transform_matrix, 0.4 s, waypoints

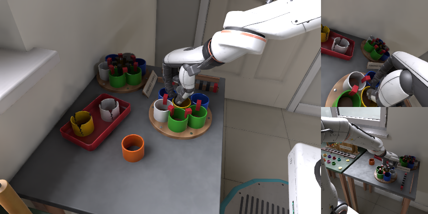R 568 -42 60, 5 -3 -100, 87 -50 6, 1, tips 22 50 176, 23 81 177, 9 64 89, -14 61 79, -31 59 73. Base. Camera 432 476 493, 25 -70 -67, -93 -37 5
matrix: 0.497 0.866 0.050 0.568 0.868 -0.496 -0.031 -0.042 -0.002 0.058 -0.998 0.060; gripper: 0.001; thumb: 0.022 0.050 0.176; index: 0.023 0.081 0.177; middle: 0.009 0.064 0.089; ring: -0.014 0.061 0.079; little: -0.031 0.059 0.073
base: 0.000 0.000 0.000

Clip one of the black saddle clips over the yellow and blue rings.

matrix: 0.489 0.871 0.050 0.568 0.872 -0.488 -0.031 -0.042 -0.003 0.059 -0.998 0.058; gripper: 0.006; thumb: 0.022 0.047 0.176; index: 0.023 0.086 0.178; middle: 0.009 0.064 0.090; ring: -0.013 0.061 0.080; little: -0.032 0.058 0.074
